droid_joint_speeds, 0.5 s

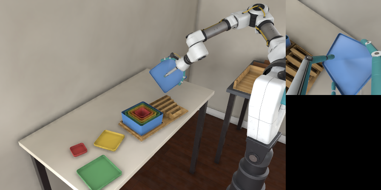R joints 121 42 -124 113 -122 56 -12, 650 -145 182, 70 2 -72, 10 -99 7, 128, tips 0 -2 198, 89 52 197, -92 54 196. Torso joints 351. Base. Camera -164 867 844, 60 -60 -53, -71 -71 1

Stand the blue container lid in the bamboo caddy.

[0.14, -0.32, -0.08, 0.15, 0.00, 0.11, -1.01, 0.36, 0.000, 0.000, 0.000, 0.000, 0.000, 0.000, 0.000, 0.000, 0.000, -0.001, 0.000, 0.000, 0.000]
